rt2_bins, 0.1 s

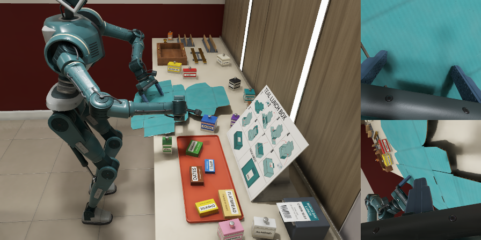R 526 -250 939, 9 84 -54, -2 -54 -84, 0. L 407 21 840, 46 -24 -85, -63 -77 -13, 110. Base. Camera 423 -1437 1678, 7 83 -56, 100 -7 2

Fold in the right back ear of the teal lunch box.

0 139 129 129 148 132 125 254 128 128 129 129 119 128 0 128 128 128
